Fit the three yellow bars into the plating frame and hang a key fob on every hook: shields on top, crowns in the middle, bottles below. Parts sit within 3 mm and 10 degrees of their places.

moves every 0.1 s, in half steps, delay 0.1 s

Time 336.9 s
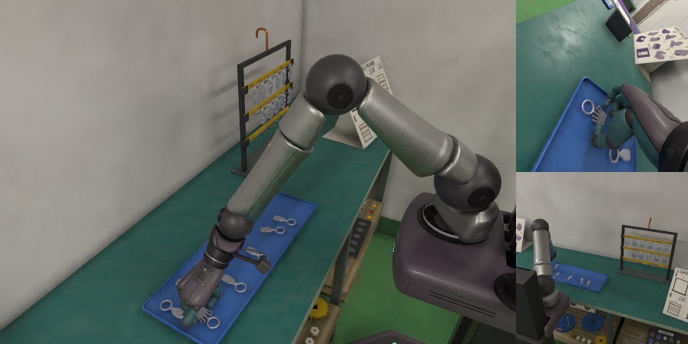C533 R464677379487599510440500420023t517520607i517572607m506544574r490540566l479540559e531550396

hold
R503502500i499501501
Rt500505500i500496501
hold
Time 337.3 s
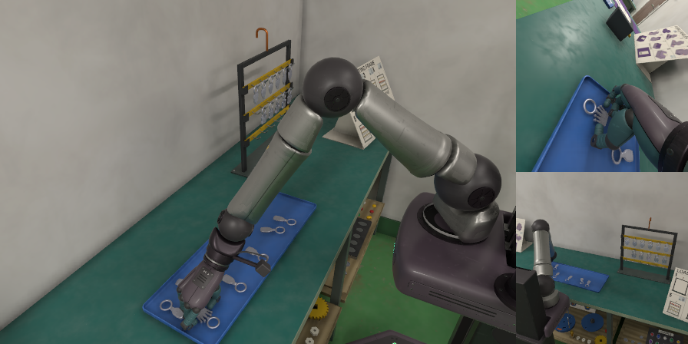C533 R464679379486599510440500420022t517521607i517572607m506544574r490540566l479540559e530551396

Ri500496501
R503504502t500499500i500500501
Rt500502499i500496499m500500499r500500499
Rt500507497i501492497m500500497r500500497l500500498
Rt501511496i502489496
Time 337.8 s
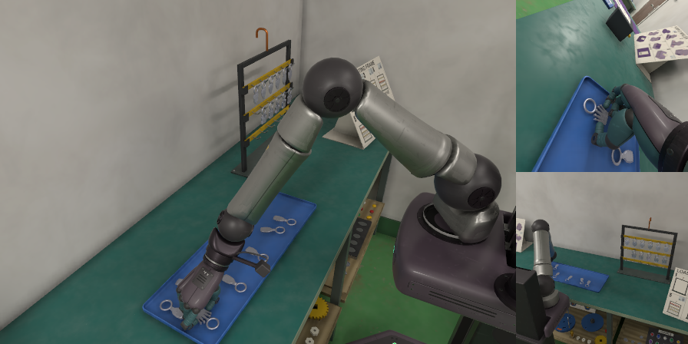C533 R464679379486599510440500420017t517524606i517568607m506544574r490540566l479540559e530551396

Rt501510497i501491497m500500497r500500497l501500497
Rt501511497i501489497m500500497r500500497
Ri502489497m500500497l501501498
Rm500500497r500500497l500500498
